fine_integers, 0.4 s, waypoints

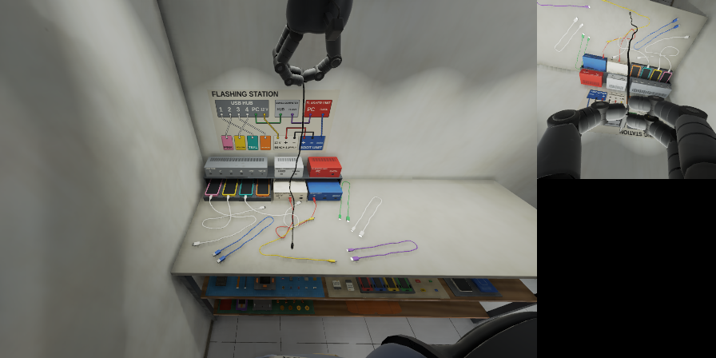R 602 -170 664, 44 -1 -90, 2 100 0, 1, tips 0 -12 158, 15 12 157, -15 11 160. Base. Camera 138 -19 759, 76 -11 -64, -15 -99 0
60230,-17000,66370,257,26805,-106,78,0,-1217,15844,1517,1168,15735,-1517,1055,16016,0,0,0

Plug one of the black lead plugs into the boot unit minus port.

55941,-15780,65900,661,26913,-159,0,0,-583,15287,1517,1103,15676,-1517,173,15611,18,5,1
